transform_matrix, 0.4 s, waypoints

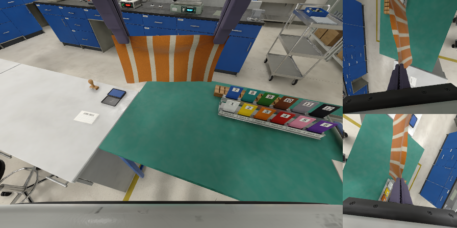R 444 -108 435, 47 0 -88, 88 0 47, 2. L 445 108 436, 47 1 -88, -88 0 -47, 2. Base. Head 0 52. Camera 145 0 537, 62 0 -79, 0 -100 0
right matrix: 0.003 0.883 0.469 0.444 1.000 -0.004 0.001 -0.108 0.003 0.469 -0.883 0.435; gripper: 0.002
left matrix: 0.006 -0.881 0.473 0.445 -1.000 -0.004 0.006 0.108 -0.004 -0.473 -0.881 0.436; gripper: 0.002
base: 0.000 0.000 0.000
head: 0.000 0.908

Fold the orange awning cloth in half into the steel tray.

right matrix: 0.003 0.883 0.469 0.444 1.000 -0.004 0.001 -0.108 0.002 0.469 -0.883 0.435; gripper: 0.001
left matrix: 0.007 -0.881 0.473 0.445 -1.000 -0.005 0.006 0.108 -0.003 -0.473 -0.881 0.435; gripper: 0.001
